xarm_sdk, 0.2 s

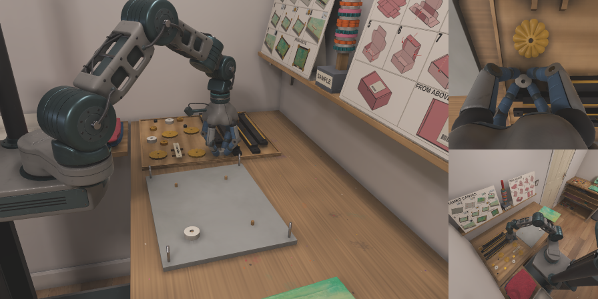R 510 152 26, 0 0 -100, 71 71 0, 28, tips 0 -22 157, 22 0 157, 0 25 157, -24 0 157. Base. Camera 280 -845 520, 21 87 -44, 97 -24 1
arm.set_servo_cartesian([510.3, 151.6, 25.7, -179.9, 0.0, 135.1])
arm.set_gripper_position(148)
arm.move_thumb(0.0, -21.9, 157.1)
arm.move_index(22.4, 0.0, 156.8)
arm.move_middle(0.0, 25.1, 157.3)
arm.move_ring(-24.5, 0.0, 157.3)
base.move(0.0, 0.0, 0.0)

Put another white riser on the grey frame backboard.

arm.set_servo_cartesian([510.4, 151.1, 48.3, -180.0, 0.0, 135.1])
arm.set_gripper_position(69)
arm.move_thumb(0.0, -7.8, 150.0)
arm.move_index(0.7, 0.0, 145.7)
arm.move_middle(0.0, 0.6, 145.5)
arm.move_ring(-1.5, 0.0, 146.0)
